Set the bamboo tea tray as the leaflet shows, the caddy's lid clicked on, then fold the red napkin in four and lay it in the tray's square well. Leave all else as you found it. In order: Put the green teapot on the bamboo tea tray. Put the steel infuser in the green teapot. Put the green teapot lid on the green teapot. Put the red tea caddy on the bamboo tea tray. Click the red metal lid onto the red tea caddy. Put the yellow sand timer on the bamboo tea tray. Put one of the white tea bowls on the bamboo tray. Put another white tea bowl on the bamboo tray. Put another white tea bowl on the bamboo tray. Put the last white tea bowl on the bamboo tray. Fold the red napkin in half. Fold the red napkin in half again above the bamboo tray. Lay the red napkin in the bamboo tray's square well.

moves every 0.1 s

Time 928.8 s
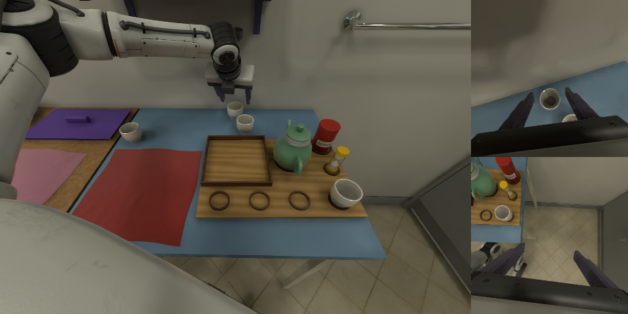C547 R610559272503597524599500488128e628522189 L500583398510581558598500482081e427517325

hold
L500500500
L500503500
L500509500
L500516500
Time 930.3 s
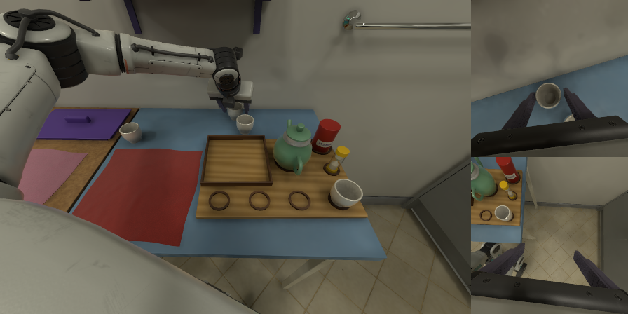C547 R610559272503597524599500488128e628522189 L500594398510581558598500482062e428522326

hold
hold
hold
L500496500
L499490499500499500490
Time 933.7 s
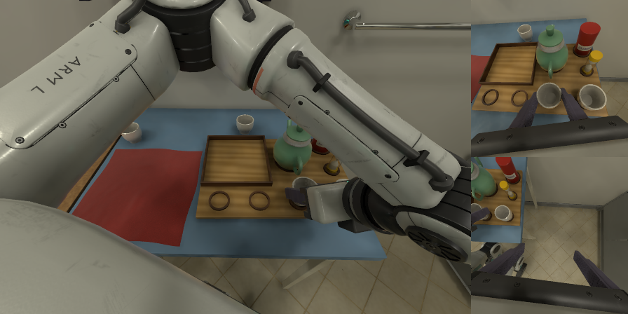C547 R610559272503597524599500488128e628522189 L539588307490581558599500517057e488508308

L500501501
L501503501
L501504501
L501504500
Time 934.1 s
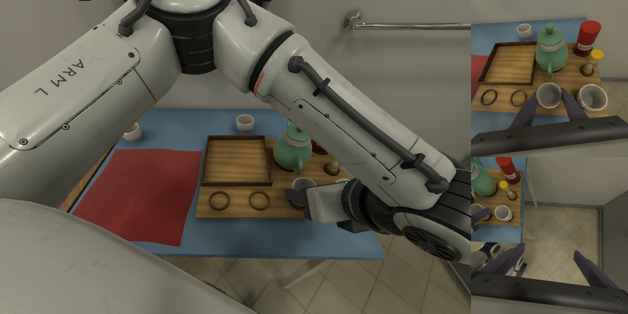C547 R610559272503597524599500488128e628522189 L539590307490581558599500517057e488509309

L500504500e501498498
L500504500
L500503500
hold
L500501500
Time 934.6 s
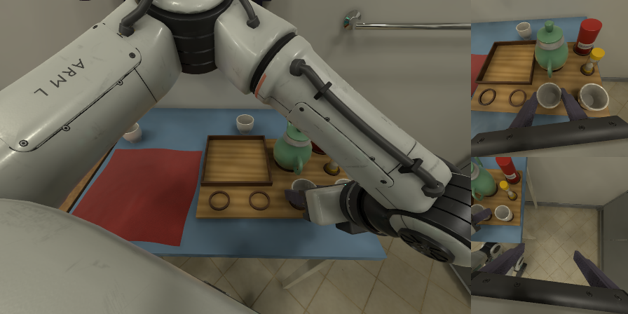C547 R610559272503597524599500488128e628522189 L539591307490581558599500517057e488508308

hold
L500501500500500500523
hold
hold
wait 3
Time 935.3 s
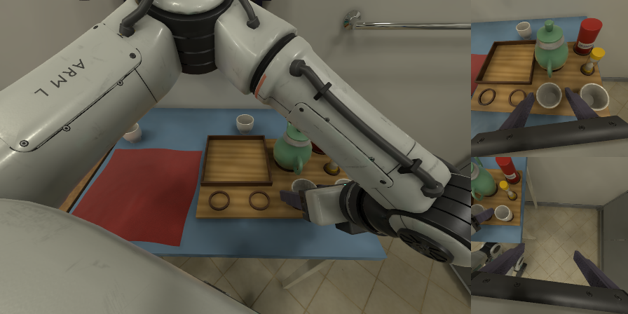C547 R610559272503597524599500488128e628522189 L539591307490581558599500517080e488508308

L500499499
L500491497
L499482496
L491473501500501500500
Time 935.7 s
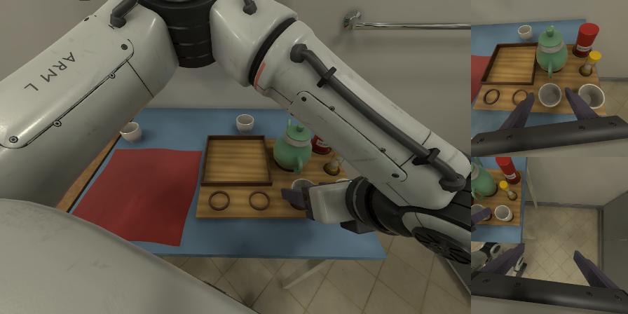C547 R610559272503597524599500488128e628522189 L537584306491581558599500516080e485504308

L482468508500503500500
L473472518500504500500
L468478527500505501500
L468484533500506501500
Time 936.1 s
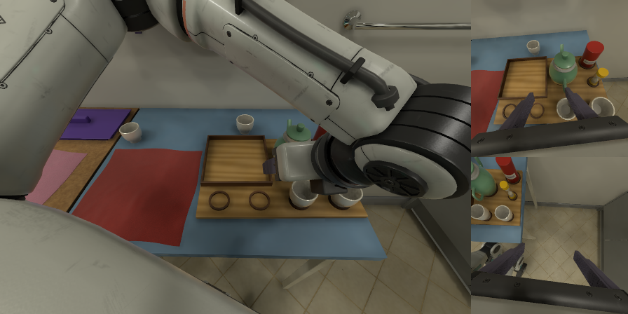C547 R610559272503597524599500488128e628522189 L526574315495581559600500509080e472499314

L470489536500507500500e447494515
L473493540500508500500
L476496542500510500500
L480499544500511501500
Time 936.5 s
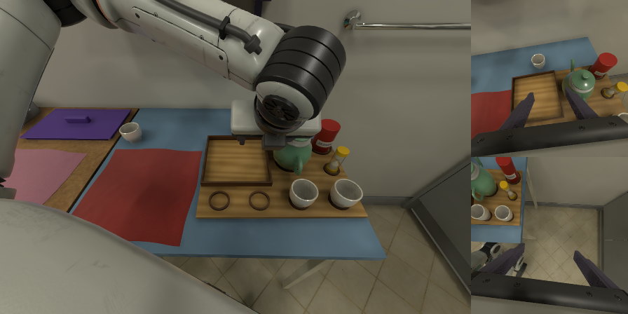C547 R610559272503597524599500488128e628522189 L514571333504581558600499495080e447500320

L484502545500512501500
L489505546500514500500e456515502
L493507548501515500500e462517501
L497509548501515500500e470518501
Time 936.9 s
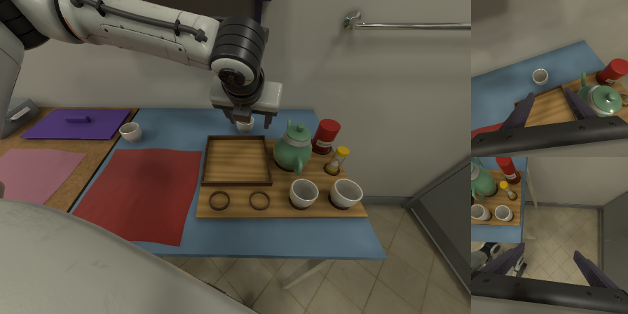C547 R610559272503597524599500488128e628522189 L510574355516581557596500473080e427507322

L500512546500515500500e477518501
L501515544500515500500e484517501
L501517540501513500500e488515501
L499515531501510499500
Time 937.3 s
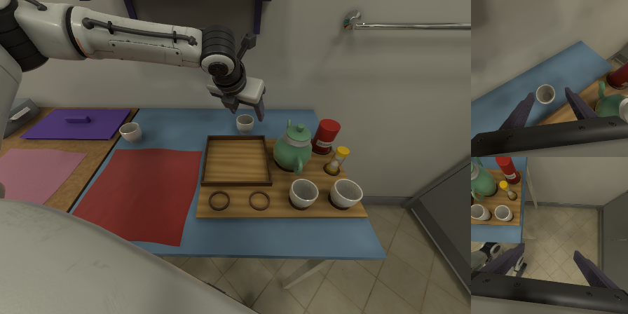C547 R610559272503597524599500488128e628522189 L510581373527581552589500454080e419514322

L498511520501507499500
L499506509
L500502502500501500500
hold
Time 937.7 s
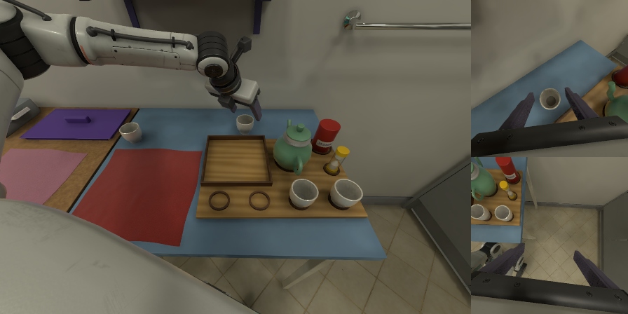C547 R610559272503597524599500488128e628522189 L509583377530581551586500450080e417517322

hold
hold
hold
L501500500
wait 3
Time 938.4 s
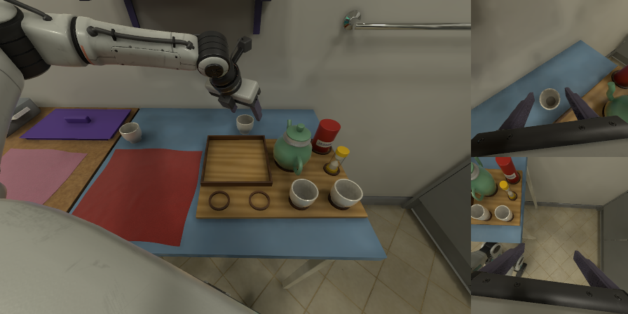C547 R610559272503597524599500488128e628522189 L509583377530581551586500450080e418517323

L500506499
L501513499
L500518500
L500521500
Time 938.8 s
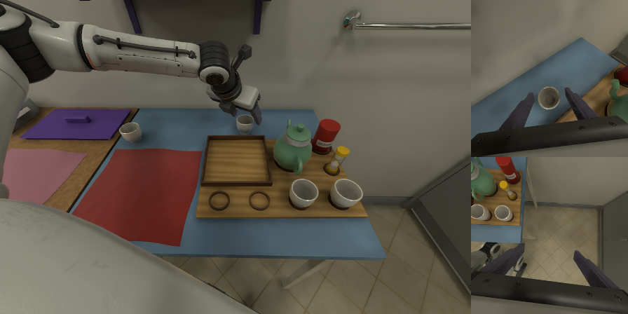C547 R610559272503597524599500488128e628522189 L510588377530581551586500450080e418519323

L500518500
L500513500
L500506500
hold
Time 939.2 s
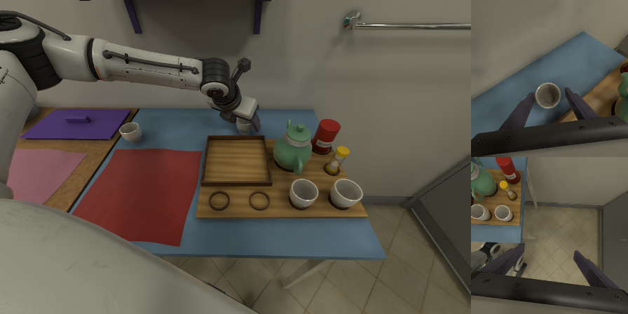C547 R610559272503597524599500488128e628522189 L510594377530581551586500450080e419522324

hold
L500500500500500500469
hold
hold
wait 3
